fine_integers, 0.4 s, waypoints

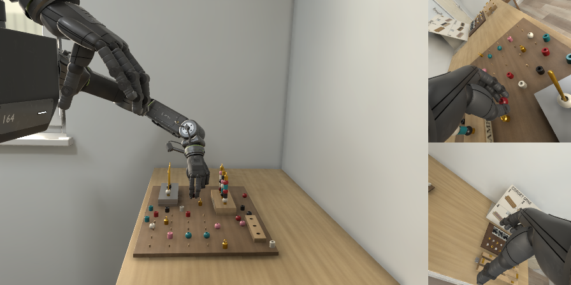R 435 -308 377, 0 0 -100, 100 0 0, 81, tips 13 -10 103, 18 89 104, 3 90 105, -11 90 102, -24 88 86. L 468 265 56, 0 0 -100, -34 94 0, 9, tips 12 -28 104, 21 -48 106, 5 -50 105, -8 -34 51, -18 -34 46. Base. Camera 608 -711 416, -8 98 -20, 100 9 3
43481,-30839,37732,-22190,-22200,17,8060,1255,-1041,10327,1775,8903,10426,331,8964,10527,-1054,8993,10217,-2367,8786,8575,46797,26456,5622,-5402,30902,35,851,1198,-2800,10450,2088,-4795,10589,532,-5028,10529,-804,-3449,5101,-1796,-3377,4628,0,0,0

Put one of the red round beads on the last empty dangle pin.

43411,-30775,37773,-22196,-22205,22,8060,1252,-1034,10330,1776,8898,10428,330,8961,10529,-1056,8989,10218,-2367,8783,8577,41697,32628,12310,-5395,30938,16,0,1317,-3444,10275,1913,-4389,10451,523,-4767,10438,-808,-3467,5071,-1773,-3377,4625,-8,5,1
